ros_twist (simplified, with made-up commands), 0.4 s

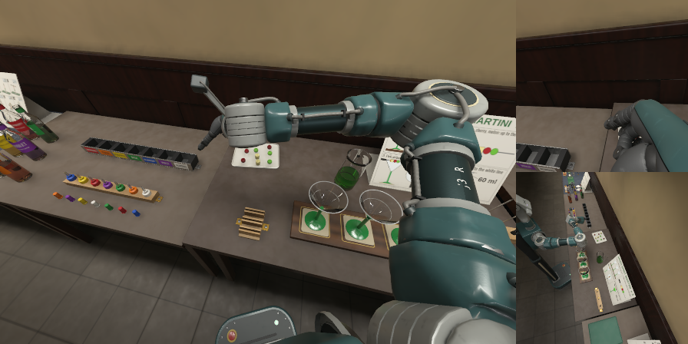R 565 16 1095, 36 61 -70, 86 -51 0, 69, tips 15 -12 123, 15 101 125, 6 43 74, -10 40 66, -21 39 60. Base. Head -13 49. Camera 129 -20 1414, 63 -14 -76, -22 -98 0

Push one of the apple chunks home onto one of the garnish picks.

twist: {linear: {x: 0.083, y: -0.119, z: -0.130}, angular: {x: -0.16, y: 0.17, z: -0.41}}
gripper: {position: 0.041}
thumb: {thumb_x: 0.000, thumb_y: 0.051, thumb_z: 0.002}
index: {index_x: 0.000, index_y: -0.036, index_z: 0.003}
middle: {middle_x: 0.000, middle_y: 0.000, middle_z: 0.000}
ring: {ring_x: 0.000, ring_y: 0.000, ring_z: 0.000}
little: {little_x: 0.000, little_y: 0.000, little_z: 0.000}
cmd_vel: {linear: {x: 0.000, y: 0.000}, angular: {z: 0.000}}
head: {pan: 0.00, tilt: 0.00}
